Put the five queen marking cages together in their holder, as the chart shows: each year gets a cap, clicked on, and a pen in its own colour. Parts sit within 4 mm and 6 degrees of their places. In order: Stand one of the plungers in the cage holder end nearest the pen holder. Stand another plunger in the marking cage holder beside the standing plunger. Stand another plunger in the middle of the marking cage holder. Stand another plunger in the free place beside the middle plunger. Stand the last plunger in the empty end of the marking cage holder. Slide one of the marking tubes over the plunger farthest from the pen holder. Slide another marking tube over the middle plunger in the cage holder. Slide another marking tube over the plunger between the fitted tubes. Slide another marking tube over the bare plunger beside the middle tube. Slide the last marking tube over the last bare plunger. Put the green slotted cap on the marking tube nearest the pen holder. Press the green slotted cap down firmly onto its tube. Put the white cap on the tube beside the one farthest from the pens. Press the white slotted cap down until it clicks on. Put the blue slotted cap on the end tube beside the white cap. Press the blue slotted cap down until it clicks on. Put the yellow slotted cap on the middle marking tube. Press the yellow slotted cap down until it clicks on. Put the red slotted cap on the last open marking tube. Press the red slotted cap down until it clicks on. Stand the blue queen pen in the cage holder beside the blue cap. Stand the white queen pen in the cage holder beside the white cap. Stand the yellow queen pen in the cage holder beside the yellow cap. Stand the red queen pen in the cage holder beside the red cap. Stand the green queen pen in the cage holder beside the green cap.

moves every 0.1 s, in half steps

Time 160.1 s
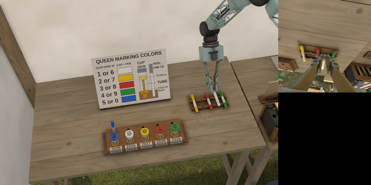C550 R581862562508584446599501516013e614695551

R449434471522476506500
R438454467526472507500
R436466466526472509500
R436474466527474511500
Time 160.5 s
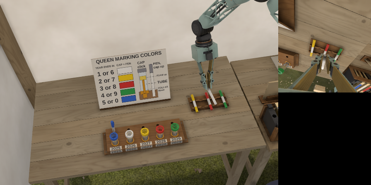C550 R569851556511592463594502534013e607679534

R434478466527474513500
R432482465527474515500
R429484461526474517500
R427486459526476517500
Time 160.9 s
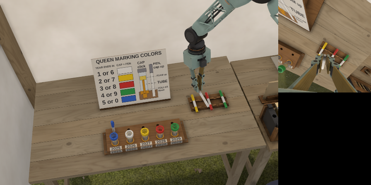C550 R555848549507598483585503552013e600668518

R425484460524476520500
R423484460525476522500
R422484458523476522500
R420484457523476524500
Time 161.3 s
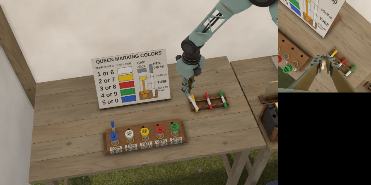C550 R539845540496600501575503567013e595661503

R420484457521476524500
R420484457520476527500
R418484455518474527500
R416486456518474527500
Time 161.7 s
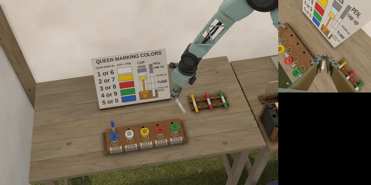C550 R522841531478597513561503579013e592657491

R418484457520476527500
R416482456520478529500
R413482450518478529500
R412484448518476529500
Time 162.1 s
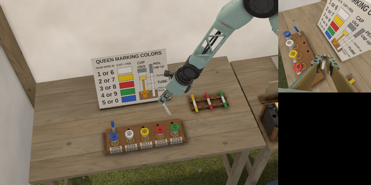C550 R505838523458588520546501589013e587657483

R415486454516476529500
R418486457512474530500
R420488459510474531500
R425490460506472531500
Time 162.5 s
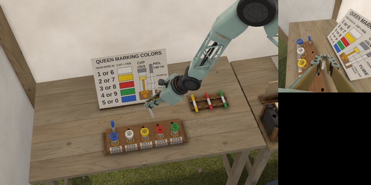C550 R487835513439577520530499595013e582661478

R427490461504470532500
R427496459502468530500
R425502460500468529500
R432518465498474523500
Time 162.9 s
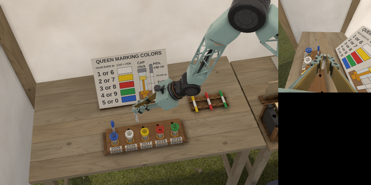C550 R472833504423563509511499599013e576669481

R446530472497482515500
R468534484498490509500
R489530496
hold
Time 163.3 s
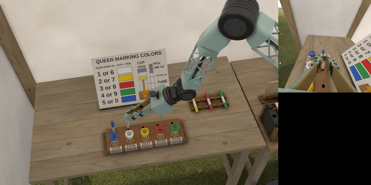C550 R464839500418558502502500600013e570679483

R501508504
hold
R500502502
hold
hold
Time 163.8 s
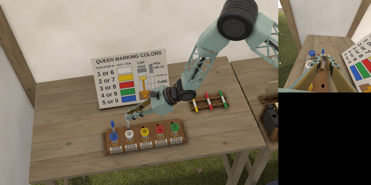C550 R464840500418558501502500600013e570680484

R500502500
R500506500
R500510500
R500512500
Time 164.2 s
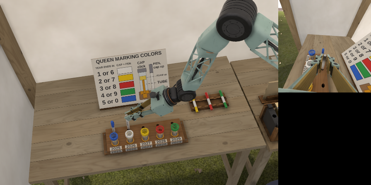C550 R464841500418558501502500600013e570681484

R500512500
R500510500
R500512500
R500512500
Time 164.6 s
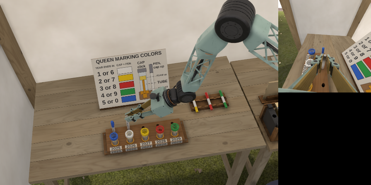C550 R464843500418558501502500600013e568683485

R500512500
R502512500
R502512500
R500512500
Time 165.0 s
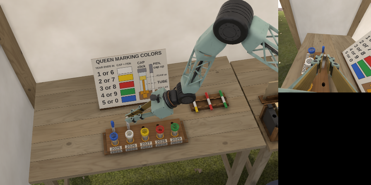C550 R464846500418558501502500600013e567685485

R500512500
R500510500
R500510500
R500512500
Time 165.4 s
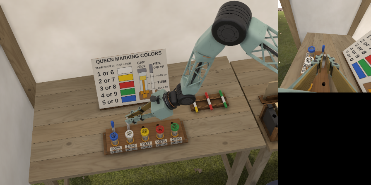C550 R464848500418558501502500600013e566687486

R500512500
R500512500
R500510500
hold
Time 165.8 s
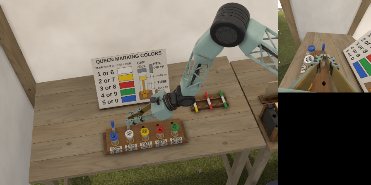C550 R464850500418557501502500600013e565689486

hold
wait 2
R500500500500500500510
hold
hold
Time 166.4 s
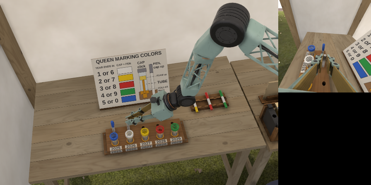C550 R464850500418557501502500600015e565689486

hold
hold
R500500500
R504494499500500500505
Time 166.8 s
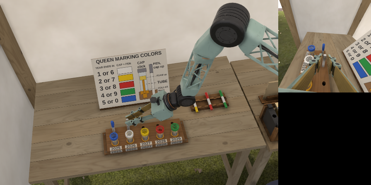C550 R464850500418558501502500600024e565689486

R510482500
R524474507500504498500
R541474522501510494500
R550478535500516488500
